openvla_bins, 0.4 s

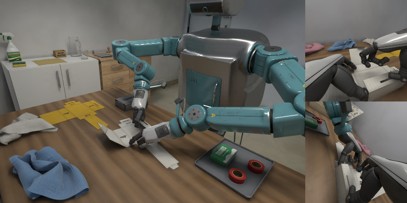R -48 92 707, -5 95 29, -19 28 -94, 30, tips 16 16 107, 16 79 108, 6 44 74. L -34 136 668, -42 40 81, 83 -19 52, 51, tips 20 -2 125, 17 -94 126, 6 -44 72. Base. Camera 408, 3 -91 -40

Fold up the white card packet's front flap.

138 128 137 141 130 126 79 127 128 128 128 128 128 128 128 128 128 128 128 128 128 128 145 128 128 128 128 128 128 128 128 128 128 128 128
